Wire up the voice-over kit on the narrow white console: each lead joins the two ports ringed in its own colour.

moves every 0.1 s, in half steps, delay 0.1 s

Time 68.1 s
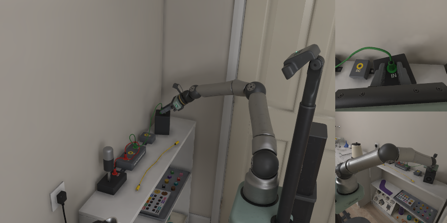C526 R499735730423561518522499598026e610673663

R504496501503498497500
R508492502509496490500
R513488499515494484500
R517486499521492479500
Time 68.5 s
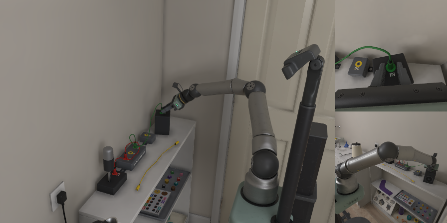C526 R500734730425564519520493598026e609671662

R523486500524492476500
R527486501524490474500
R531488501522488473500
R534492499521488471500
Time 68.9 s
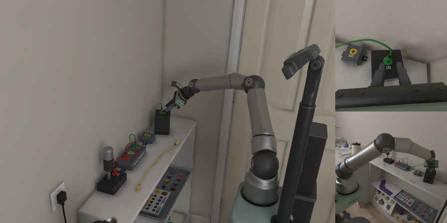C526 R506730730436573526509473596026e606662655

R531496492521488471500
R527498485519486470500
R525502478517486470500
R520504468517486470503
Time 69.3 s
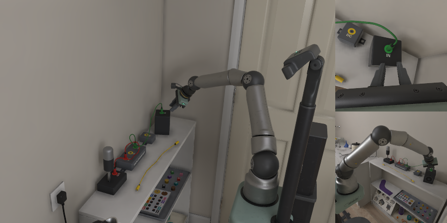C526 R513729728451581533491458590026e602654648

R514506460517486471500
R511510455515486469500
R508516452513484468500
R506520450511484468500
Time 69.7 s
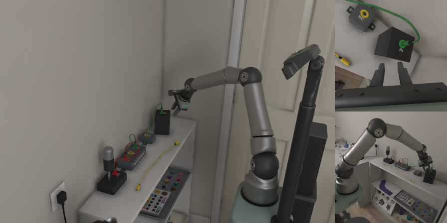C526 R516731719466586539471451582029e596647639

R509524453511484468500
R507526454511484468500
R507532454509484467500
R504534456507484467500
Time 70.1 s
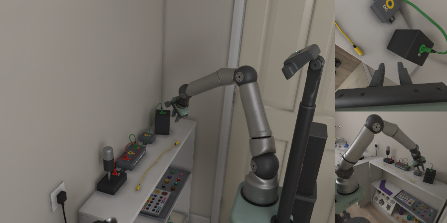C526 R517737708482588543449454573029e589643631

R506536458506484466500
R506538458503484468500
R505540462503484468500
R503540468504484466500
